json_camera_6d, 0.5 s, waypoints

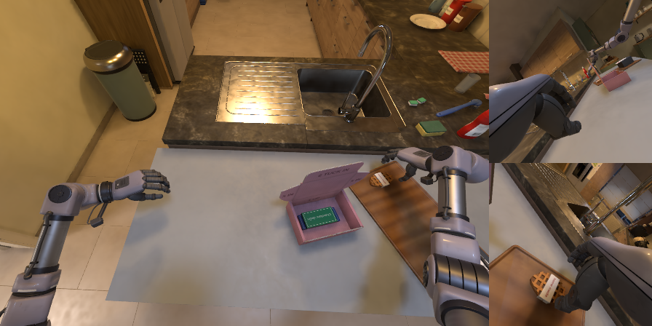R 574 25 754, 7 48 88, -33 -82 47, 71, tips 14 4 124, 24 90 125, 5 90 125, -15 90 122, -37 89 109. L -272 98 651, 61 27 74, -71 60 36, 26, tips 15 -26 125, 22 -67 125, 5 -67 126, -13 -68 122, -32 -68 109. Base. Head 0 58. Camera 1597, 0 -53 -85
{"right": {"position": [0.574, 0.025, 0.754], "rotation": [-0.940, 0.325, -0.099, -0.332, -0.816, 0.474], "gripper": 0.071, "thumb": [0.014, 0.004, 0.124], "index": [0.024, 0.090, 0.125], "middle": [0.005, 0.090, 0.125], "ring": [-0.015, 0.090, 0.122], "little": [-0.037, 0.089, 0.109]}, "left": {"position": [-0.272, 0.098, 0.651], "rotation": [0.348, 0.751, -0.561, -0.710, 0.602, 0.365], "gripper": 0.026, "thumb": [0.015, -0.026, 0.125], "index": [0.022, -0.067, 0.125], "middle": [0.005, -0.067, 0.126], "ring": [-0.013, -0.068, 0.122], "little": [-0.032, -0.068, 0.109]}, "base": [0.000, 0.000, 0.000], "head": [0.000, 1.013]}

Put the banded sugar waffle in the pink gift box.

{"right": {"position": [0.576, 0.068, 0.824], "rotation": [-0.943, 0.319, -0.093, -0.324, -0.821, 0.470], "gripper": 0.071, "thumb": [0.015, 0.004, 0.124], "index": [0.024, 0.090, 0.125], "middle": [0.005, 0.090, 0.126], "ring": [-0.015, 0.090, 0.122], "little": [-0.037, 0.090, 0.109]}, "left": {"position": [-0.272, 0.098, 0.651], "rotation": [0.348, 0.751, -0.561, -0.711, 0.602, 0.365], "gripper": 0.026, "thumb": [0.015, -0.026, 0.125], "index": [0.023, -0.068, 0.126], "middle": [0.005, -0.068, 0.125], "ring": [-0.013, -0.068, 0.122], "little": [-0.033, -0.068, 0.109]}, "base": [0.000, 0.000, 0.000], "head": [0.001, 1.013]}
